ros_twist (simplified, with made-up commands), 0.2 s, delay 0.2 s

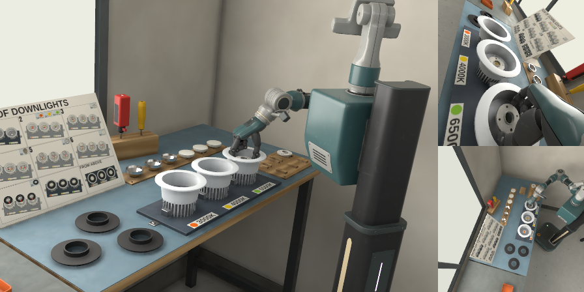R 389 146 80, 0 -1 -100, 9 100 -1, 35, tips 15 12 124, 15 80 125, 7 45 63, -10 42 56, -22 42 51. Base. Camera -1003 878 664, 86 -39 -33, -39 -92 9

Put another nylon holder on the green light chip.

twist: {linear: {x: -0.004, y: 0.001, z: -0.012}, angular: {x: 0.00, y: 0.00, z: -0.07}}
gripper: {position: 0.020}
thumb: {thumb_x: 0.000, thumb_y: 0.000, thumb_z: 0.000}
index: {index_x: 0.000, index_y: 0.000, index_z: 0.000}
middle: {middle_x: 0.000, middle_y: 0.000, middle_z: 0.000}
ring: {ring_x: 0.000, ring_y: 0.000, ring_z: 0.000}
little: {little_x: 0.000, little_y: 0.000, little_z: 0.000}
cmd_vel: {linear: {x: 0.000, y: 0.000}, angular: {z: 0.00}}
